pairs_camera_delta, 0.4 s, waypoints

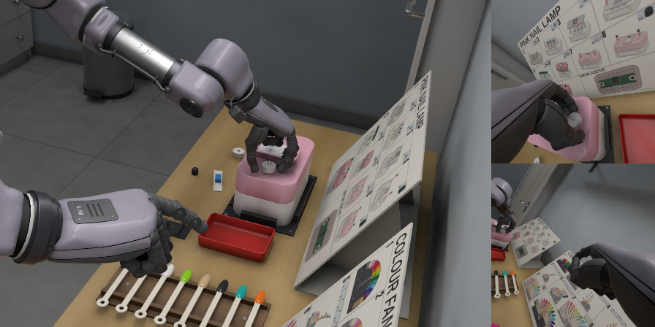R -96 107 693, 35 66 66, 83 -54 11, 0, tips 32 78 95, 26 110 122, 5 41 64, -11 37 59, -27 36 54. L 42 3 1216, -11 84 54, -95 6 -30, 34, tips 15 -22 124, 23 -71 125, 5 -71 125, -11 -40 66, -27 -37 60. Base. Camera 759, 10 -84 -53

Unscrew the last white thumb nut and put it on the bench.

R: position x=+0 y=+0 z=+0 rotation rx=+0.0 ry=+0.1 rz=+0.0 thumb thumb_x=+0 thumb_y=+1 thumb_z=+0 index index_x=+0 index_y=+0 index_z=+0 middle middle_x=+0 middle_y=+0 middle_z=+0 ring ring_x=+0 ring_y=+0 ring_z=+0 little little_x=+0 little_y=+0 little_z=+0 | L: position x=+1 y=-1 z=+0 rotation rx=-4.7 ry=+34.8 rz=+21.7 grip=+1 thumb thumb_x=+0 thumb_y=+0 thumb_z=+0 index index_x=+0 index_y=-1 index_z=+0 middle middle_x=+0 middle_y=-1 middle_z=+0 ring ring_x=+0 ring_y=+0 ring_z=+0 little little_x=+0 little_y=+0 little_z=-1 | base forward=+0 left=+0 turn_left=+0.0
